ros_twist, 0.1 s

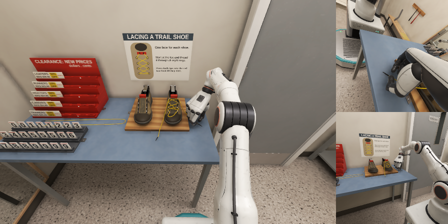R 636 -14 10, -1 2 -100, -71 70 2, 4, tips 24 48 155, 25 85 157, 9 61 105, -14 57 94, -30 56 84. Base. Camera 28 158 587, 78 1 -63, 2 -100 0

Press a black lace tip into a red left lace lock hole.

twist: {linear: {x: -0.003, y: -0.023, z: -0.021}, angular: {x: 0.00, y: 0.04, z: -0.04}}
gripper: {position: 0.004}
thumb: {thumb_x: 0.000, thumb_y: 0.000, thumb_z: 0.000}
index: {index_x: 0.000, index_y: 0.000, index_z: 0.000}
middle: {middle_x: 0.000, middle_y: 0.000, middle_z: 0.000}
ring: {ring_x: 0.000, ring_y: 0.000, ring_z: 0.000}
little: {little_x: 0.000, little_y: 0.000, little_z: 0.000}
cmd_vel: {linear: {x: 0.000, y: 0.000}, angular: {z: 0.00}}
